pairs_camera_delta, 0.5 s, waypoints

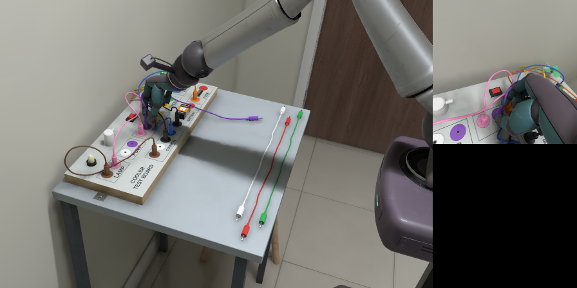R -173 -75 1143, -36 83 42, -44 -55 71, 8, tips 15 31 124, 15 64 125, 6 44 76, -10 40 65, -22 39 58. Base. Camera 1534, 7 -79 -61

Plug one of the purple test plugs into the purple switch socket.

position x=-1 y=-7 z=-7 rotation rx=+6.7 ry=+6.4 rz=-8.0 grip=-1 thumb thumb_x=+0 thumb_y=+0 thumb_z=+0 index index_x=+0 index_y=-1 index_z=+0 middle middle_x=+0 middle_y=+0 middle_z=-2 ring ring_x=+0 ring_y=+0 ring_z=+2 little little_x=+0 little_y=+0 little_z=+1 | base forward=+0 left=+0 turn_left=+0.0
